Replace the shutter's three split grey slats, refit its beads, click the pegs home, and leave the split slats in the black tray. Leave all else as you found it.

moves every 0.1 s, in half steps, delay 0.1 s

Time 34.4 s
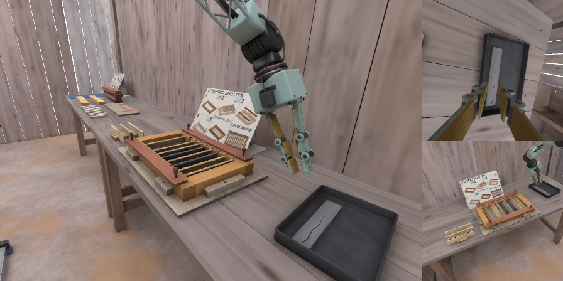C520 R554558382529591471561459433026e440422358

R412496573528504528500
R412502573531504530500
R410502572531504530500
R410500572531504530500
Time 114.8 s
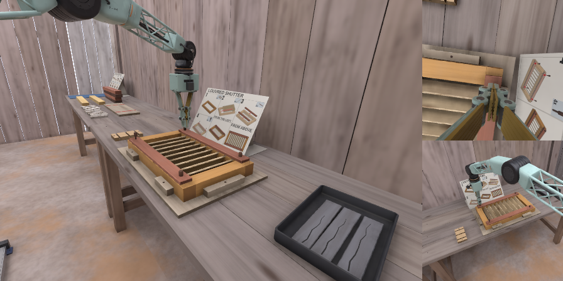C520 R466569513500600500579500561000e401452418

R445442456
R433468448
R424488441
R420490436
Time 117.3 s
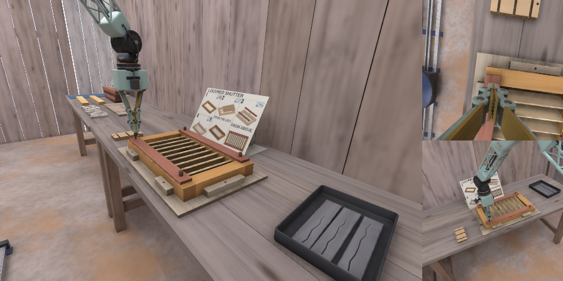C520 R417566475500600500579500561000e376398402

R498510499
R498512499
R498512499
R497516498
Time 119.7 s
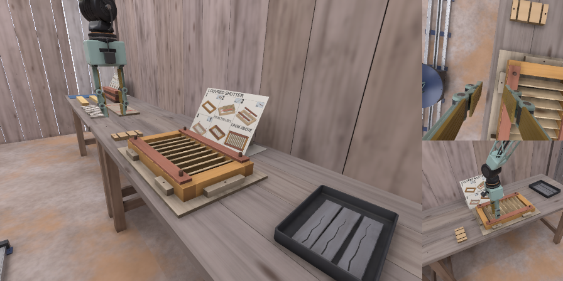C520 R404540453501600502579498561073e363371379

hold
R499502502496500502500
R500502500
hold
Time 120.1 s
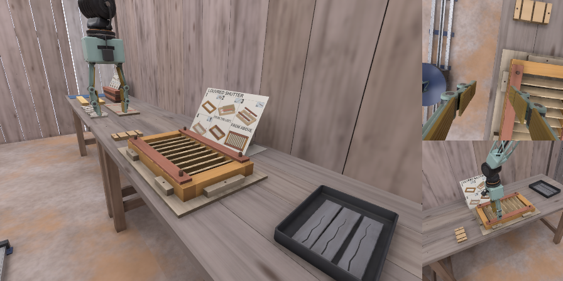C520 R404540453500600500579500561080e363372380

hold
hold
hold
hold
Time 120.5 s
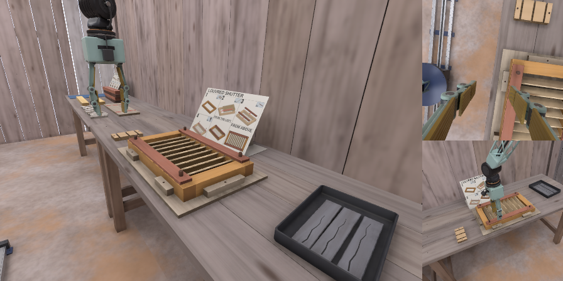C520 R404540453500600500579500561080e364372380

hold
hold
hold
hold
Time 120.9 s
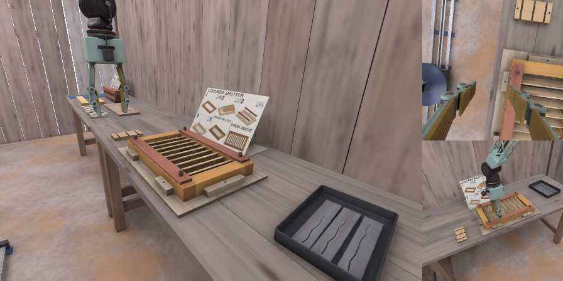C520 R404540453500600500579500561080e364372380

done
